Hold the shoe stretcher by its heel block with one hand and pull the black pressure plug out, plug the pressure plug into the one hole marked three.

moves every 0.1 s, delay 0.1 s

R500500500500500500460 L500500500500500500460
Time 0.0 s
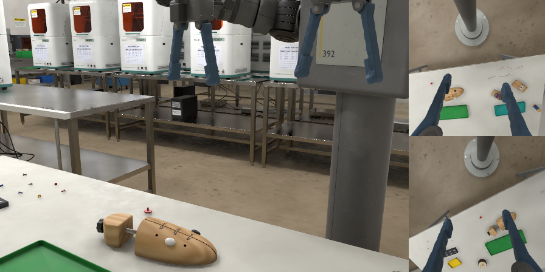C514 R494528463500600500565500424124e474469544 L557522418500600500565500424124e619478366

R498502497500504500460 L496501499503498498460
R495505491500511500460 L490502499507495495460
R492510484500520500500 L481506497513490490500
R488514478500529500500 L473510496519486487460
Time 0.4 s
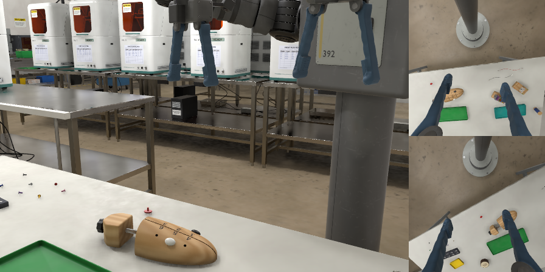C514 R493528461500600500560500420120e474469543 L556522418503600504567501426111e618478366

R486517473500536500465 L466520495525482485460
R484519469500541500500 L459532495530480484460
R483520468500544500500 L456545494533478485460
R482521468499546501500 L454556494535478488460
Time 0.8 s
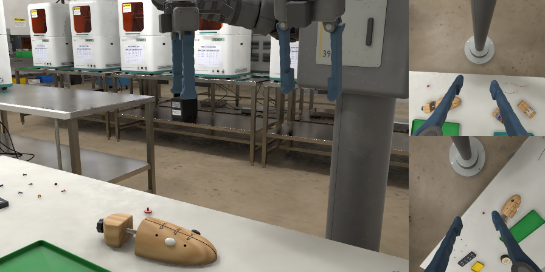C514 R489534453501600501525500403076e474473536 L545529416516593533580507441055e612486367

R483521469499547501500 L456564494534478491470
R484520469499547501500e503522473 L459570494532480494500e488569514
R484520471500547501500e504523473 L462573495529481496500e488567518
R485520472500547500500 L465575495527482498500
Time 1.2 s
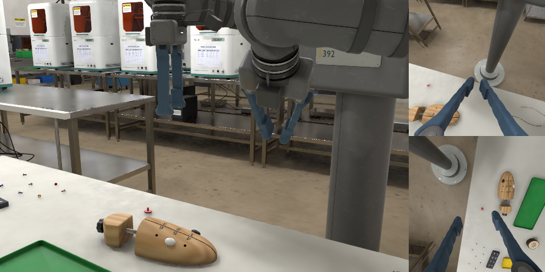C514 R483540443500600500474500403076e475478527 L531548414514572568592515465015e606505370

R486520473499547501500 L469572496524484499500
R486520474499547501500 L473566496521486500500
R487520475499547501500 L481550498515490501500
R487519476500547500500 L489530499
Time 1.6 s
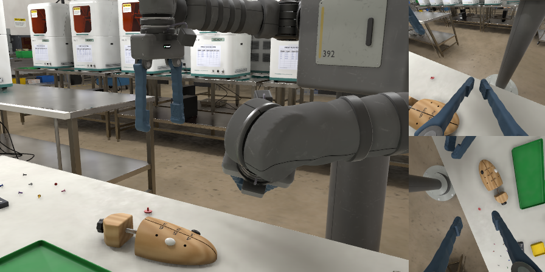C514 R479546434500600500429500429076e477485519 L521570413503551586597519485015e600523377

R488519477500547501500
R488518478500547501500
R489518479499547501500
R489518480499547501500
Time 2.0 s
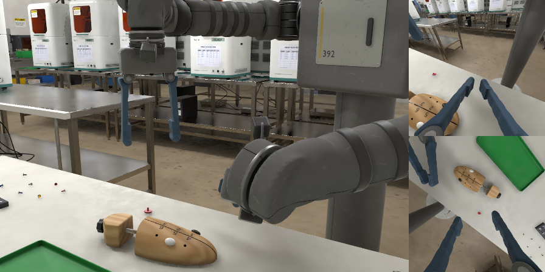C514 R475552427500600501404501473076e480490511 L519575413499547588597521490015e598528380

R490518481499547501500e511520480
R491517482500547501500e512520480
R491517483500547500500
R492517484500547500500
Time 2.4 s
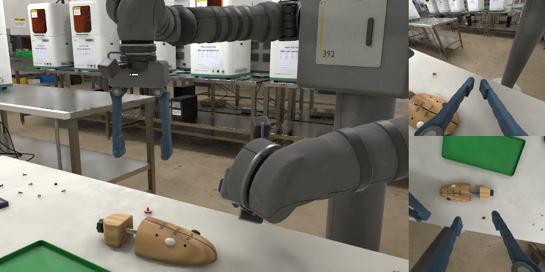C514 R472558421500600500403500525076e483496504 L519575413499547588597521490015e598528380

R492516485500547501500
R493517486500546501500
R493516488500547501500
R494516489500547501500
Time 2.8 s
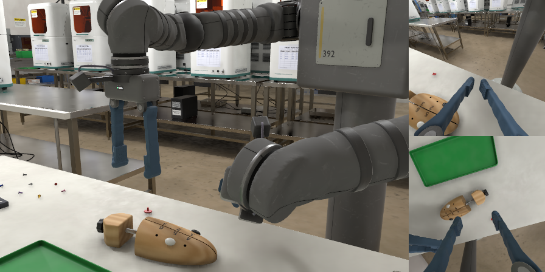C514 R469563416500600500428500569076e488501498 L519575413499547588597521490015e598528380

R495515490500547501500
R495515490499547501500e510505488
R496515491499547501500e509502489
R496515493500546501500
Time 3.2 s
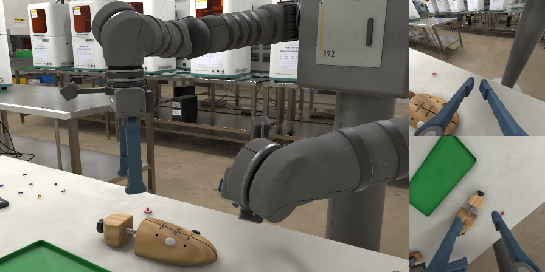C514 R467568413500600500471500596076e492504493 L519575413499547588597521490015e598528380

R497513494500543500500
R498511495500539500500
R497513496499532500500
R498516497500525501500
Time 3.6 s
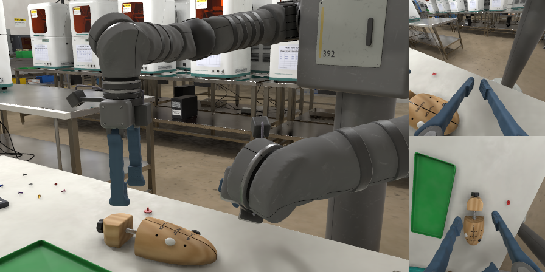C514 R467572411500600500518500598076e495505490 L519575413499547588597521490015e598528380

R498515498500516501500e505504496
hold
hold
hold
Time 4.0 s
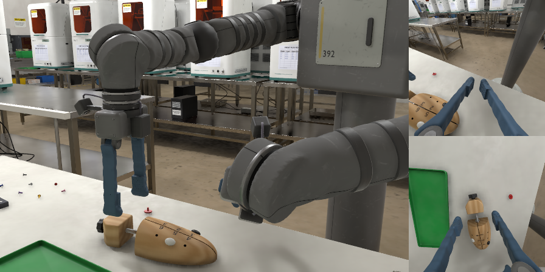C514 R466576411500600500535500594076e497506488 L519575413499547588597521490015e598528380

hold
R500503500
R499517499
R499532498500500499500
R499539498
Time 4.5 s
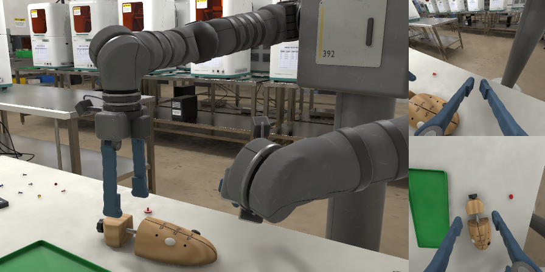C514 R466577411499600500535500594076e497507488 L519575413499547588597521490015e598528380

R499536498
R500524499
hold
R499505500
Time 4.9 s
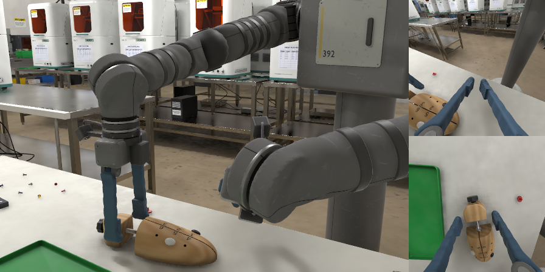C514 R466588410501600500535499594076e503511483 L519575413499547588597521490015e598528380

R499502500499500501460
R500501500499500500460
R500500500500500500460
R500500500500500500500
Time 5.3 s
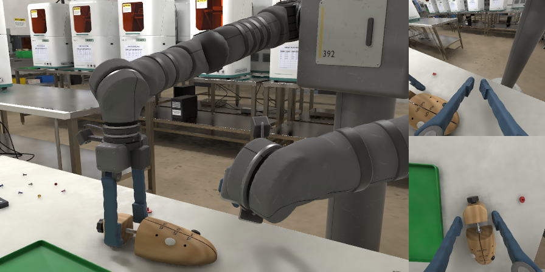C514 R466590410500600500535500594075e502512484 L519575413499547588597521490015e598528380

R500500500500500500460
R500500500500500500490
R499499500500500500490
R500499500500500500490
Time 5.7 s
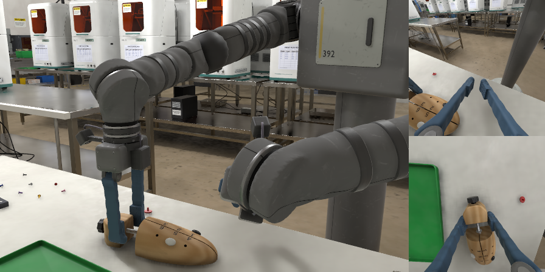C514 R466590410501600500535500594050e502512484 L519575413499547588597521490015e598528380

hold
hold
R500500500
hold
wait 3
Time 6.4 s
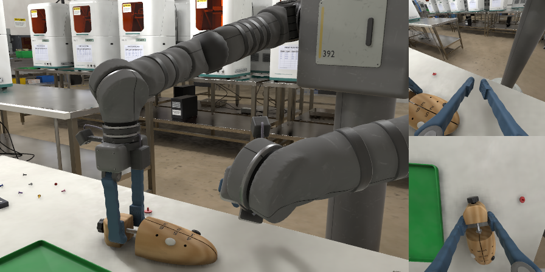C514 R466590410501600500535500594050e502512484 L519575413499547588597521490015e598528380

R507499504500498500500
R516499509500497500500
R527500516500494500500
R536500521500492500500
R542500523500488500500
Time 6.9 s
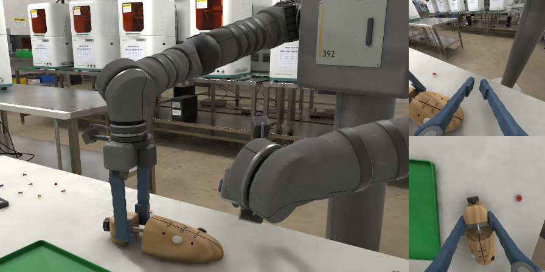C514 R469590412500600499533501594050e497514491 L519575413499547588597521490015e598528380

R544500523501486499500
R537500517501483499500
R528500510501481499500 L500501502
R517500502500481499500 L499503517
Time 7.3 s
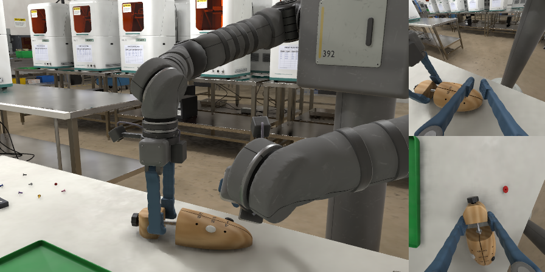C514 R482590419499600499519501598050e489517502 L519575413499547588597521490015e598528380

R508500497500482499500 L499505536
R504502496500487499500 L499510553
R502504497 L500514559
R502507499 L500519549
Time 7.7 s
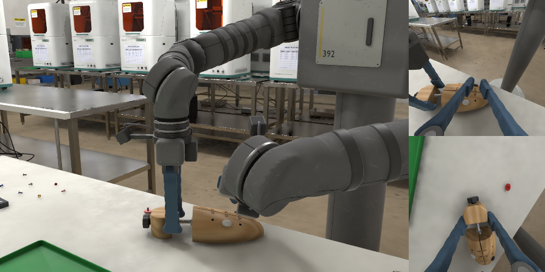C514 R486590419500600500500500600050e489516502 L519577421499547588597521489015e600531381

R502509500 L499521535
R502510500 L499517518
hold
hold
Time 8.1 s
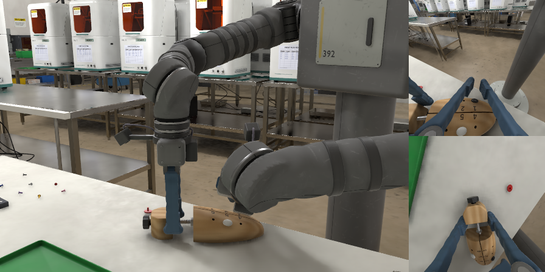C514 R486590418500600500497500600050e489516502 L519583435499547588597521489015e601538384

hold
hold
hold
L498506496
L497512493
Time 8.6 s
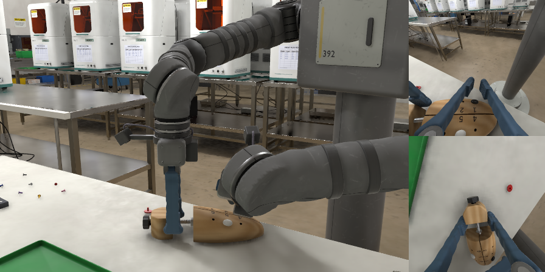C514 R486590418500600500497500600050e489516502 L519584435499547588597521490015e601538385

L496515491
L496513492
L497509494
hold
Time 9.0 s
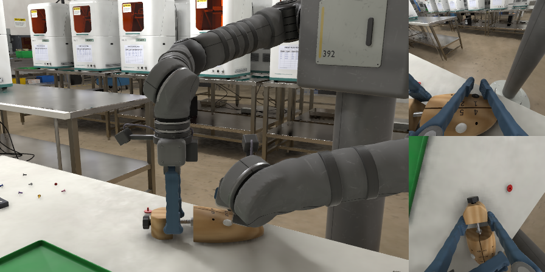C514 R486590418500600500497500600050e489516502 L518587433499547588597521490015e599539386

hold
L499502498500500500485
hold
hold
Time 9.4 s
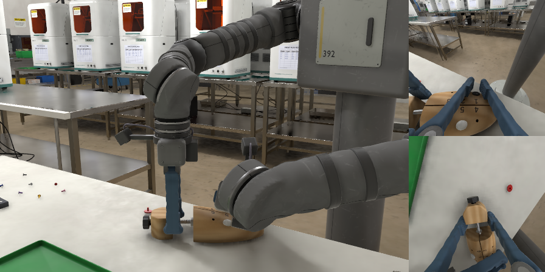C514 R486590418500600500497500600050e489516502 L518588433499547588597521490015e599538386

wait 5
L500500500
L500499501
L500497502
L501495503
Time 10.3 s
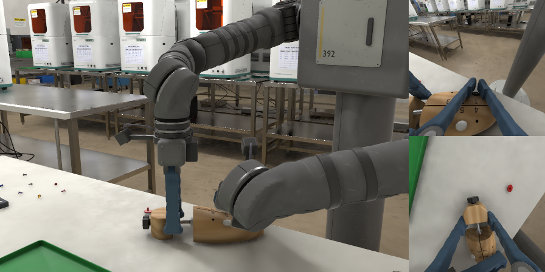C514 R486590418500600500497500600050e489516502 L518588433499547588597521490004e599538386

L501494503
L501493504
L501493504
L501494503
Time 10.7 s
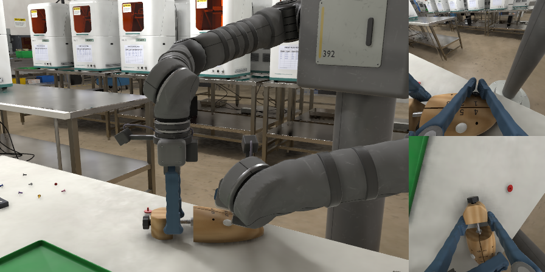C514 R486590418500600500497500600050e489516502 L518587434499547588597521490004e600538386

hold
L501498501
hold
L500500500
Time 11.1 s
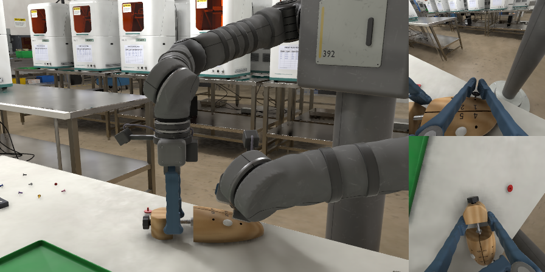C514 R486590418500600500497500600050e489516502 L518585434499547588597521490004e600538385

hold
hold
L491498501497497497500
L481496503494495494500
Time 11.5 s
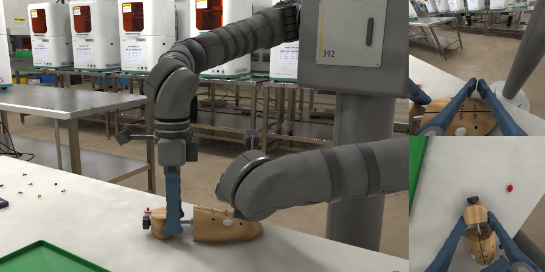C514 R486590418500600500497500600050e489516502 L519585434499547588597521490000e601538385

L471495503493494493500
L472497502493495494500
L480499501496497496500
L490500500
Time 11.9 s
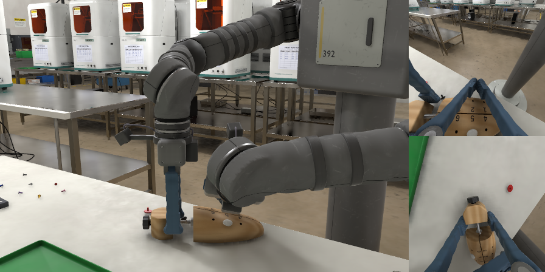C514 R486590418500600500497500600050e489516502 L512584435498552585599514494000e595536387

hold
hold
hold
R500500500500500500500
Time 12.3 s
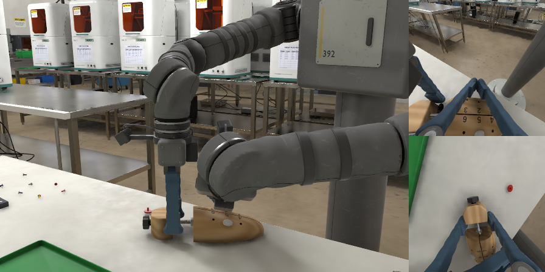C514 R486590418500600500497500600050e489516502 L509584435498554584599512495000e593535388

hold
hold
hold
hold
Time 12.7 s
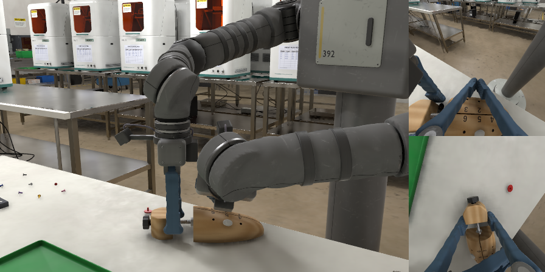C514 R486590418500600500497500600050e489516502 L509584435498554584599513495000e593535388

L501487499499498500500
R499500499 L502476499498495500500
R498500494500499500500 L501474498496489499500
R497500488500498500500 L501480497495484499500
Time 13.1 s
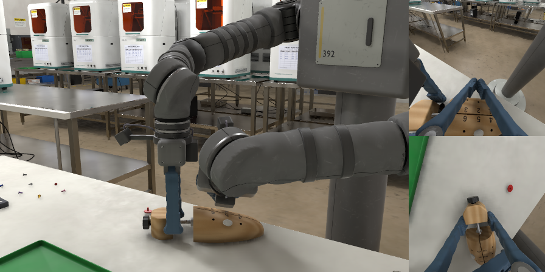C514 R486590418500600500497500600050e489516502 L509581435496554584599512497000e595535386

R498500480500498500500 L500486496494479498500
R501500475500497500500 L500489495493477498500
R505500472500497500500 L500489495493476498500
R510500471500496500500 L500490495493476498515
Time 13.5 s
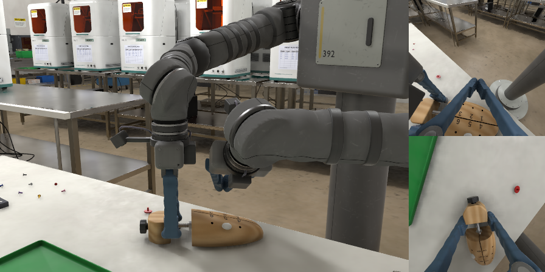C514 R486590413500600500495500600050e492515496 L510576434481560578598511515000e605536381

R514500476 L501490495493476497500
R516500482500497501526 L501491494494476497500
R512500490 L501491494494475496500
R507500495 L501492493494475496500
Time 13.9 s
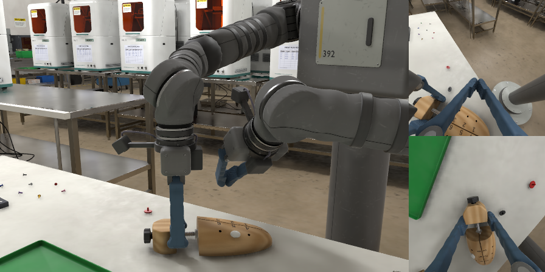C514 R489590405500600500491500600050e499514488 L510573432465567565591510539000e615537378

L502492493494476495500
L503492492494476495500
L503492492495476494500e508498497
L503493491495476494500
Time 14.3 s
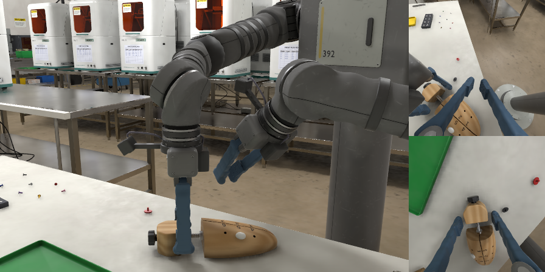C514 R491590404500600500490500599076e500514487 L510570430453573549578509561015e621536376

L503493491496476494500
R500498500 L504494490496476493500
R500484501 L504494490496475493500
R499470502500501500500 L505494489496475493500
